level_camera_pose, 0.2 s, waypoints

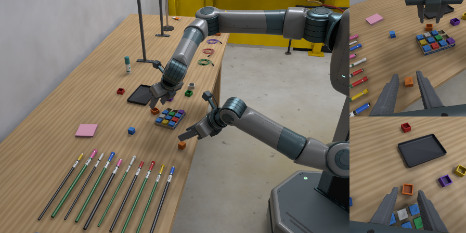R -106 800 1168, -33 84 44, 80 0 60, 45. L 10 790 945, -57 70 44, 61 0 79, 40. Camera 866, -2 60 80, 100 4 0
R473700542467584544580500560045 L502697486443570544561500579040

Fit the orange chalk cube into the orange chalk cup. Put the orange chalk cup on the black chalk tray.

R473701542467584544580500559045 L502698487443569544561500579040
